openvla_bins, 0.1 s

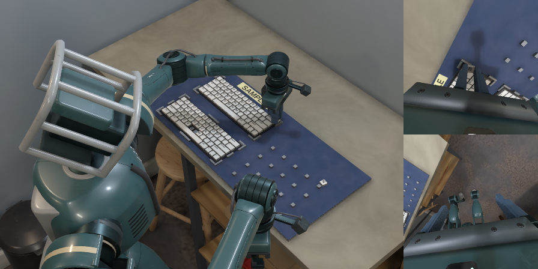R 116 249 1280, 7 68 73, -5 73 -68, 110. L 229 -52 1878, 8 68 73, -53 65 -55, 15. Base. Camera 1395, -7 -69 -72

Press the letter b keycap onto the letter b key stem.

128 128 128 128 128 128 255 107 127 128 127 111 111 26 128 128 128
